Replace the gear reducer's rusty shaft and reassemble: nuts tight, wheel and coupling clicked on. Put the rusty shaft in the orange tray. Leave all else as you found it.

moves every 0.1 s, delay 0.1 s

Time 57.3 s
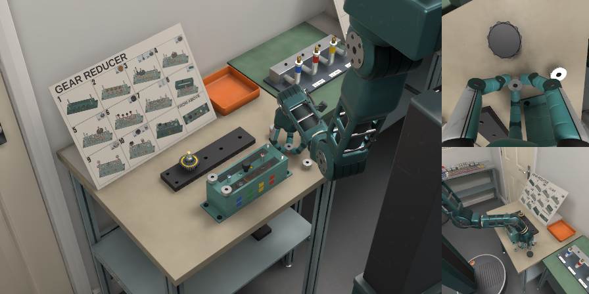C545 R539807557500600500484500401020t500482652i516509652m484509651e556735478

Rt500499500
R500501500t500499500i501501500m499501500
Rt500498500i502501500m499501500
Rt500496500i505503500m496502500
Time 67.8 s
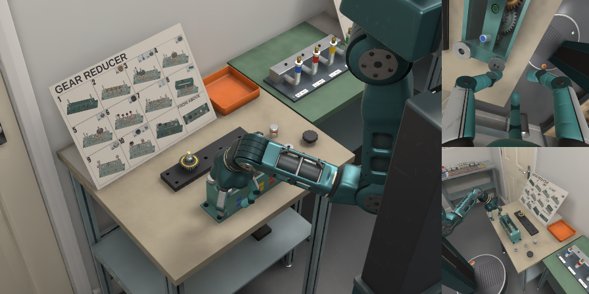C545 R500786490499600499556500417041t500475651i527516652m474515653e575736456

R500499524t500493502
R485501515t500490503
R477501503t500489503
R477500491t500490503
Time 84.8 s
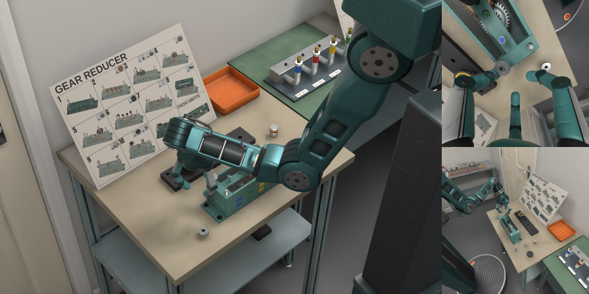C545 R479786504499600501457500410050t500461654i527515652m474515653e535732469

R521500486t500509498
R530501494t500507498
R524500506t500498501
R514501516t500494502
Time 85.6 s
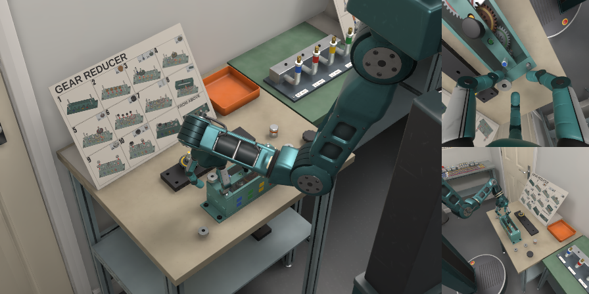C545 R485786507500600500456500410048t500464653i527515652m474515653e539733469

R482500493t500501500
R489499485t500503499
R500499482t500505499
R510500481t500508499
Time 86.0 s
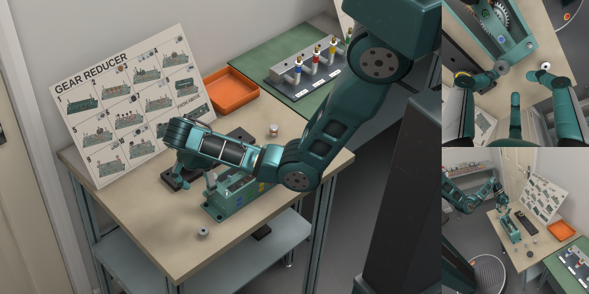C545 R479786503499600501457500410050t500462654i527515652m474515653e536733469

R521501486t500509498
R530501494t500507498
R525500507
R515501516t500494502
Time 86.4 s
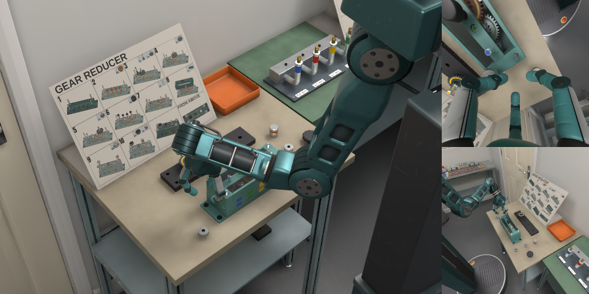C545 R487786501500600501457500410040t500477650i527515652m474515653e542734467

R501501520t500492503
R489501519t500490503
R480500513t500491503
R476500504t500496501
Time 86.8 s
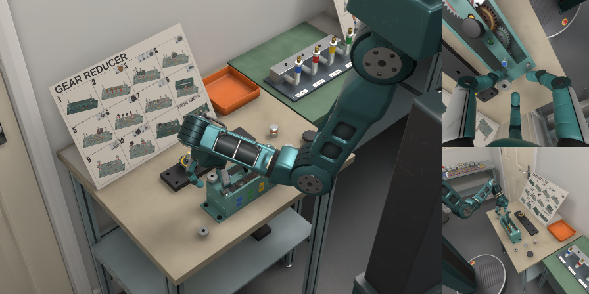C545 R485786507500600500456500410048t500464654i527515652m474515653e539733469

R482500494t500501500
R489499486t500503499
R500499481t500505499
R510500481t500508498
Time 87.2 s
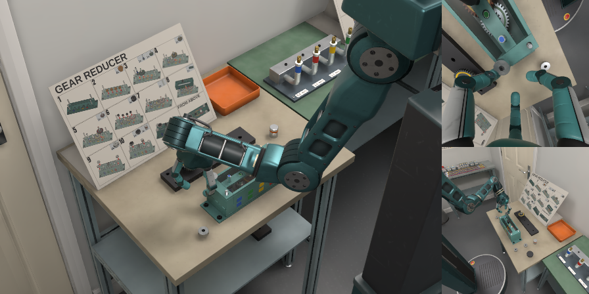C545 R479786503499600501457500410050t500462654i527515652m474515653e536732469

R522501487t500508498
R530501495t500506498
R524500507t500498501
R514501517t500494502
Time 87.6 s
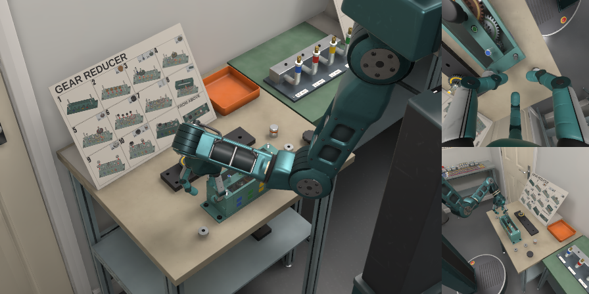C545 R486785500500600501457500410040t500476650i527515652m474515653e541734467

R500501520t500492503
R491501519t500491503
R490501518t500491502
R496502513t500497501
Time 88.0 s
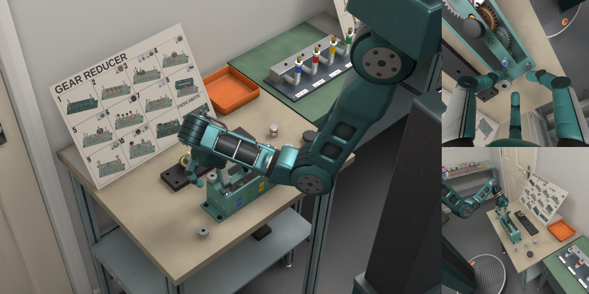C545 R486786508500600500456500410047t500466653i527515652m474515653e540734469

R502502506t500500499
Rt500502500
Rt500503499
R501499501
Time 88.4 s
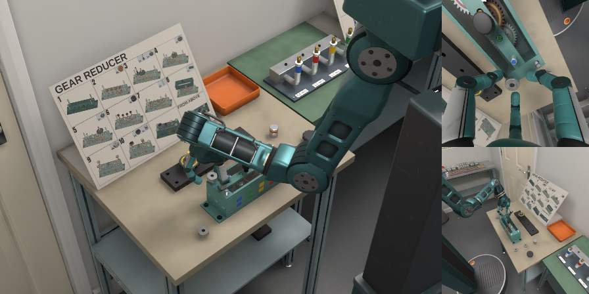C545 R487786509500600500457500410046t500468653i527515652m474515653e540734469

hold
hold
hold
hold
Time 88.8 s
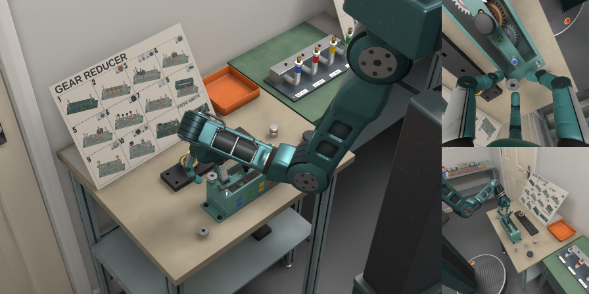C545 R487786510500600500457500410045t500469652i527515652m474515653e540734470

R501498500t500502500i498499500m503499500
R501497501t500504500i496498500m504497500
R500498503t500504500
R500500503t500504500i496498500m503498500
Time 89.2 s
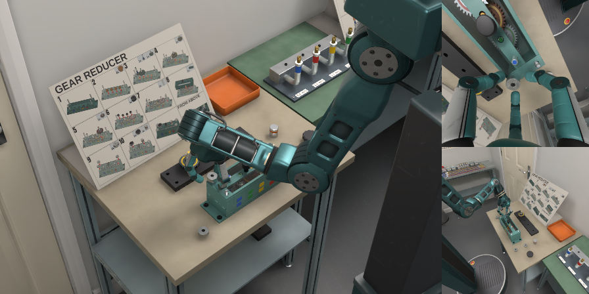C545 R487785510500600500456500410038t500472652i524514652m477513653e540734470

R500500502t500502500m503498499
R501500501t500508497i489494496m512493495
R501500501t500501500i499499500m502499500
Rt500508497i491495496m509495496
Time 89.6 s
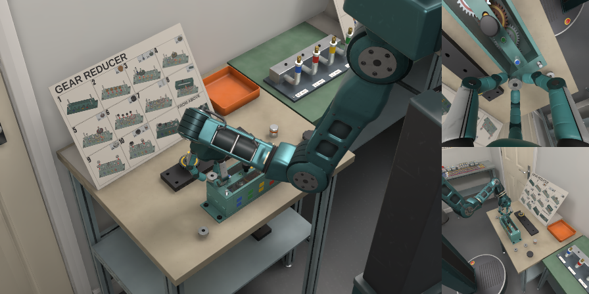C545 R487785511500600500457500410024t500478651i518510651m484509650e540734470

Rt500498502i504502502m495503502
Rt500501502m496502502
Rt500500501i498499500m502499500
Rt500511495i485491493m515491493
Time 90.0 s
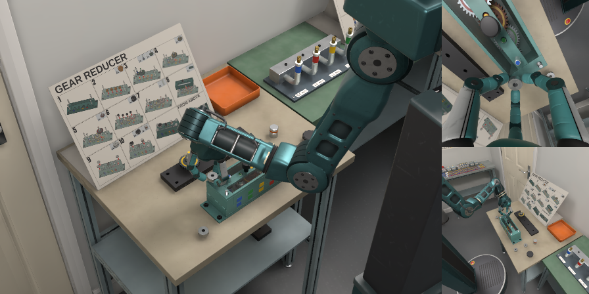C545 R487785511500600500456500410028t500478652i520511652m481511652e540734470

Rt500518490i475486485m525485485
Rt500501500i500500501m500500501
Rt500507498i491495496m509495496
Rt500515493i481489489m519489488
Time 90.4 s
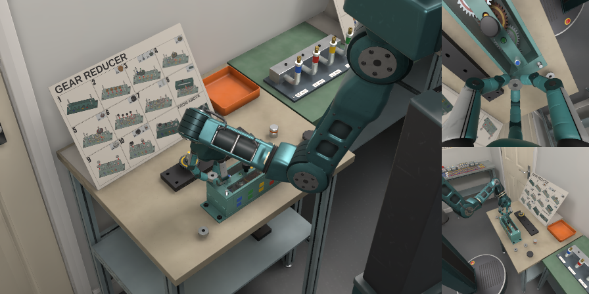C545 R487786511500600500456500410021t500480651i517510651m484509651e540734470

Rt500519490i476486484m524486484
R500500500500488500500i477487485m523487485
R500500500500466500500
R500499500500451500500
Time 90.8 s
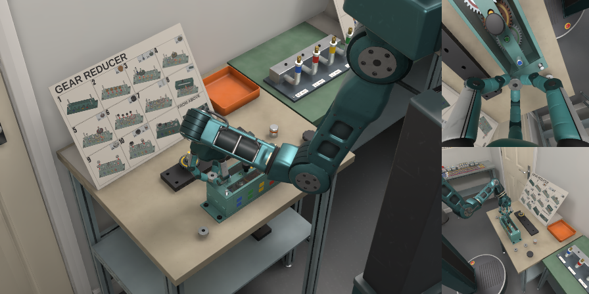C545 R487786511500600500479500402019t500482651i516509651m485508651e544735468

R500499500500447500500
R500498501500459501500
R500497501500480501500
R500497500
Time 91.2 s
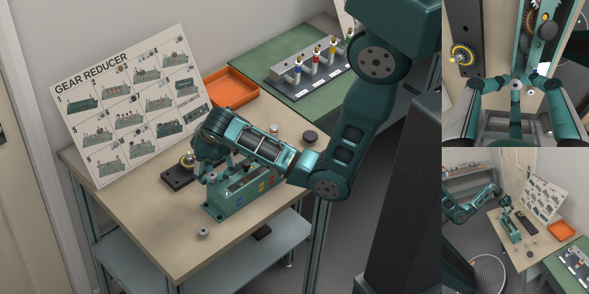C545 R487785511500600499536500407019t500482651i516509651m485508651e552736466

hold
hold
R500494500500502500500
R499490499500503500500
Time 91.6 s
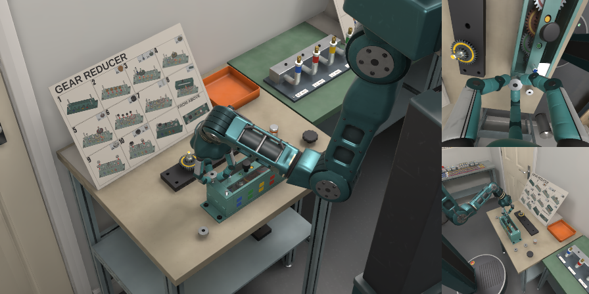C545 R487784511500600499536500407019t500482651i516509651m485508651e552736466

R493491494500506500500
R486496488500508500500
R478506481500509500500
R472517476500509500500
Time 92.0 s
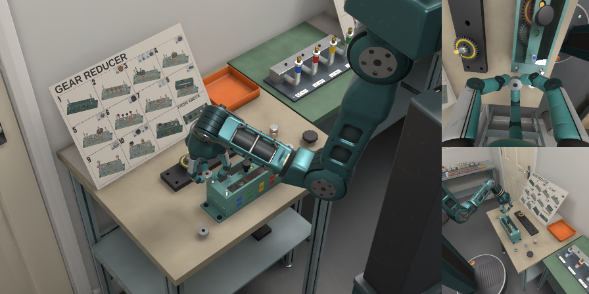C545 R481782506499600500525500403019t500482651i516509651m485508651e547735466

R473527476500509499500
R478533480500510500500
R486534488500510500500
R494532494500509500500
